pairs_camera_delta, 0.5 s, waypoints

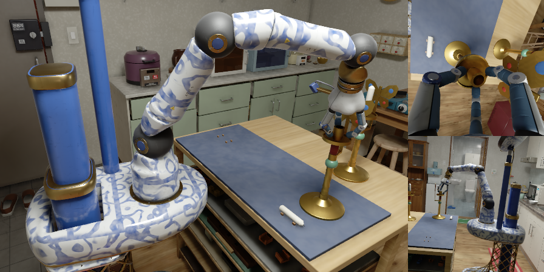R 387 -19 855, 14 70 70, 94 -32 13, 41, tips 0 -29 146, 24 14 146, -25 14 146. Base. Camera 1410, 2 -90 -43

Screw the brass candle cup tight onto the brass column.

position x=+0 y=+1 z=+0 rotation rx=-5.8 ry=-28.1 rz=-28.0 grip=-1 thumb thumb_x=+0 thumb_y=+0 thumb_z=+0 index index_x=+0 index_y=+0 index_z=+0 middle middle_x=+0 middle_y=+0 middle_z=+0 | base forward=+0 left=+0 turn_left=+0.0
